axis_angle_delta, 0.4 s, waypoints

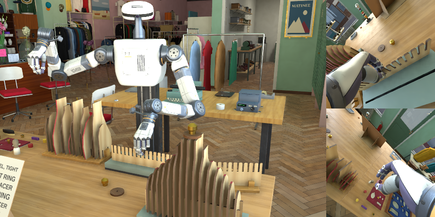R 370 -461 439, 0 0 -100, 100 0 0, 17, tips 15 31 125, 24 63 126, 6 63 125, -10 40 66, -22 39 60. L 551 160 102, 0 1 -100, -99 16 0, 1, tips 15 -40 124, 22 -56 125, 5 -56 124, -10 -40 66, -21 -39 59. Base. Camera 1727 565 637, -94 -24 -26, -24 97 -1

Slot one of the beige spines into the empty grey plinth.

right position: 0.0 0.0 0.0; gripper: 1.7; thumb: 0.0 0.0 0.0; index: -0.1 0.1 0.1; middle: 0.0 0.0 0.0; ring: 0.0 0.0 0.0; little: 0.0 0.0 -0.1
left position: 0.0 0.0 0.8; gripper: 0.1; thumb: 0.0 -0.1 0.0; index: 0.0 0.1 0.0; middle: 0.0 0.1 0.0; ring: 0.0 0.0 0.1; little: 0.0 0.0 0.0
base: 0.0 0.0 0.0
